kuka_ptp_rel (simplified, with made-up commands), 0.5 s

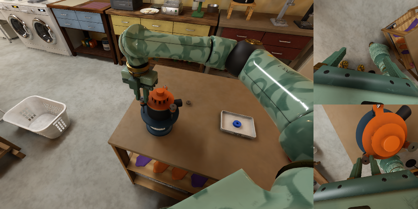R joints 88 29 -81 96 124 -118 -28, 479 -121 203, -1 0 -100, -72 -69 1, 23. L joints 131 71 -107 104 154 -132 81, 404 402 357, 0 0 -100, 0 -100 0, 110. Torso joints 388. Base. Head -23 48. Camera 122 -30 573, 61 -26 -74, -39 -92 0

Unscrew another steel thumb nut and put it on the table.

R: PTP_REL {A1 -7.73, A2 -1.59, A3 10.65, A4 0.07, A5 0.72, A6 -11.52, A7 -58.70}
R: GRIP(0.4)
